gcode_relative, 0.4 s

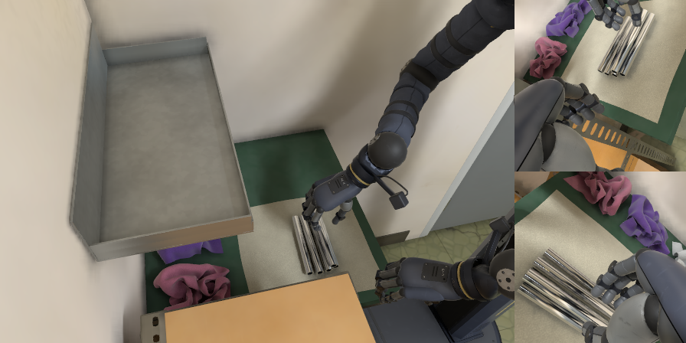R 428 -130 67, 0 0 -100, 100 -4 0, 28, tips 15 25 124, 21 69 125, 4 69 125, -13 69 122, -28 71 109. L 355 77 102, 0 0 -100, -75 66 0, 66, tips 15 -6 124, 21 -88 125, 4 -87 125, -12 -89 122, -27 -86 110. Camera 713 286 818, -18 -62 -76, -96 28 -1

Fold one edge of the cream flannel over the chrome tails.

T1 G91 G1 X-6.5 Y-13.0 Z7.1 A0.0 B0.0 C0.8 S34.2
T1 M100 (thumb) -0.1 -2.9 0.0
T1 M100 (index) 0.0 1.3 0.0
T1 M100 (middle) 0.0 1.9 0.0
T1 M100 (ring) 0.0 1.3 0.0
T1 M100 (little) -0.1 1.4 0.0
T2 G91 G1 X4.9 Y-31.9 Z-14.0 A0.3 B0.4 C8.9 S46.6
T2 M100 (thumb) 0.0 -15.8 -1.0
T2 M100 (index) 0.0 9.6 0.0
T2 M100 (middle) 0.0 4.8 0.0
T2 M100 (ring) 0.0 5.3 0.0
T2 M100 (little) 0.0 5.2 0.4
